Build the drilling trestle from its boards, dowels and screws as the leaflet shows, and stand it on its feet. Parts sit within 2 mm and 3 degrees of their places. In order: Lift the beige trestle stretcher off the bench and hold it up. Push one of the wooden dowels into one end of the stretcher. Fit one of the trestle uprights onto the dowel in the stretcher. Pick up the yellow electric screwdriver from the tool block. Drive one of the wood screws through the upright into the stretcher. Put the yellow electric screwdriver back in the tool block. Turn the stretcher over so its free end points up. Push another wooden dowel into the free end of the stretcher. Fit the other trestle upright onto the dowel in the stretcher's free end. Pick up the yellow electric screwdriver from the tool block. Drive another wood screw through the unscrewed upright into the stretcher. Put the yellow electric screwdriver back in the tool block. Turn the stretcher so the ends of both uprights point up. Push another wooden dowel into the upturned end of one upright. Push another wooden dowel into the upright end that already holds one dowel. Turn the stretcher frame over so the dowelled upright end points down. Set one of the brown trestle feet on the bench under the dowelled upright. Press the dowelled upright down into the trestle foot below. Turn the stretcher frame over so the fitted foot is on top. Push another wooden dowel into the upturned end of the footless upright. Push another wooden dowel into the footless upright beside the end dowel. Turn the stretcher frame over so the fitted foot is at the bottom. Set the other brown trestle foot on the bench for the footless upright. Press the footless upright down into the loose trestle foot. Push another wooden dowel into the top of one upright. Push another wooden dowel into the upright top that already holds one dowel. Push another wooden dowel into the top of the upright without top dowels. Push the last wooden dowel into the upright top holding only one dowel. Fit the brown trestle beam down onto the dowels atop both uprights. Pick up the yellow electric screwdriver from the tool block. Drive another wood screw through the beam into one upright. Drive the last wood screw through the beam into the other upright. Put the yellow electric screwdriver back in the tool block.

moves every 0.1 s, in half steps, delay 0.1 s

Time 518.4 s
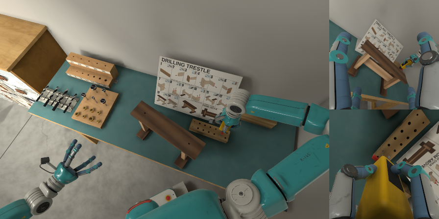C564 R555707328500600500542500591034t500476622i523500622m500523622r475500622e610628287 L413679290562507578503400507126t500573623i573500623m500427623r427500623e343632203

hold
hold
hold
hold
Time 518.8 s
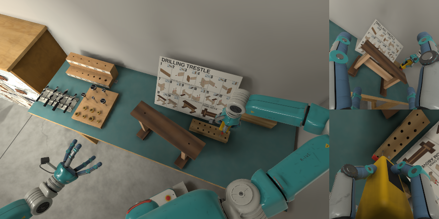C564 R555707328500600500542500591034t500476622i523500622m500523622r475500622e610628287 L413679290562507578503400507126t500573623i573500623m500427623r427500623e343632203

hold
hold
hold
hold
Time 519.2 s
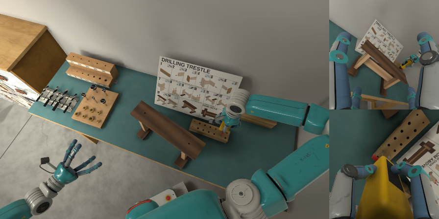C564 R555707328500600500542500591034t500476622i523500622m500523622r475500622e610628287 L413679290562507578503400507126t500573623i573500623m500427623r427500623e343632203

hold
hold
hold
hold
